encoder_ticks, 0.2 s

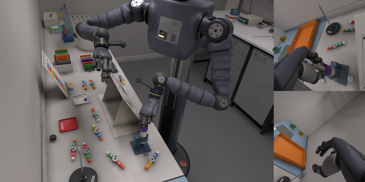R joints 57 48 -61 123 39 -40 23, 537 -45 428, 49 30 -82, 46 70 54, 31, tips 15 23 124, 24 70 126, 6 70 125, -10 40 66, -21 39 59. L joints 13 23 -53 122 -9 -94 64, 406 87 171, 0 0 -100, -98 -17 0, 10, tips 15 -33 124, 24 -58 125, 6 -59 125, -10 -40 63, -21 -39 57. Torso joints 902. Base. Camera 1081 496 902, -68 -47 -57, -60 80 6
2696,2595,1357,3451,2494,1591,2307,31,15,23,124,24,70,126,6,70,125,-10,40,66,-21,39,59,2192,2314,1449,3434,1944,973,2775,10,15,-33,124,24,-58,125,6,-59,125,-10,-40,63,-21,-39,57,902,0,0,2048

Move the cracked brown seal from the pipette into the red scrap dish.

2696,2595,1357,3451,2493,1590,2308,31,15,23,124,24,70,126,6,70,125,-10,41,66,-21,39,59,2193,2314,1450,3438,1945,968,2773,0,16,-46,121,22,-51,123,5,-52,122,-10,-40,60,-20,-39,55,902,0,0,2048
